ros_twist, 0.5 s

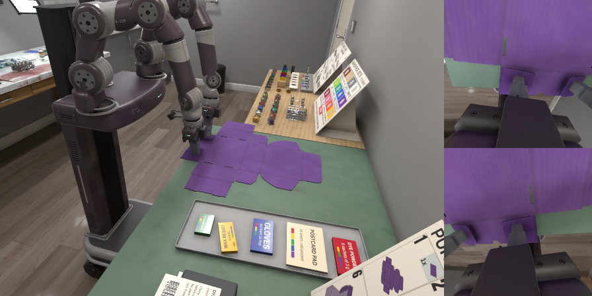R 355 -67 24, 1 17 -99, -2 -99 -17, 0. L 356 82 23, -1 -17 -99, -1 -99 17, 0. Base. Camera 662 -918 574, -20 84 -51, 96 26 5

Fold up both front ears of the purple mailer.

right_twist: {linear: {x: -0.001, y: 0.001, z: -0.014}, angular: {x: 0.00, y: 0.00, z: 0.00}}
right_gripper: {position: 0.000}
left_twist: {linear: {x: -0.001, y: 0.000, z: -0.012}, angular: {x: 0.00, y: 0.00, z: 0.00}}
left_gripper: {position: 0.000}
cmd_vel: {linear: {x: 0.000, y: 0.000}, angular: {z: 0.000}}
